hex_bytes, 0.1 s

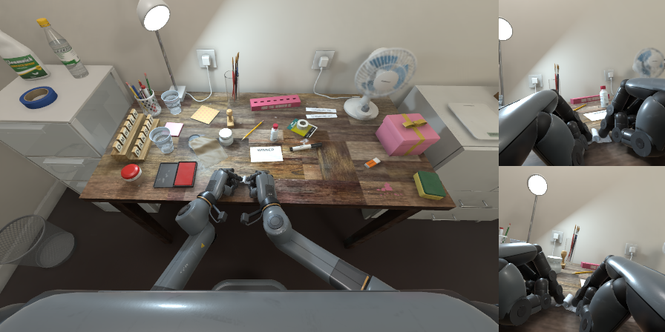R 4 624 375, -44 69 58, 21 -54 81, 0, tips 24 44 81, 24 48 124, 6 44 75, -13 40 67. L -40 625 379, 62 64 45, 4 55 -84, 0, tips 24 -44 81, 23 -47 124, 6 -44 75, -13 -40 67. Base. Head 0 55. Camera 632, 0 82 58, 100 0 0

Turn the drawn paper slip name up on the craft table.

800800800800800800FFF80080080080080080080080080080080080080B809807800800800FFF800800800800800800800800800800800800800800800800800
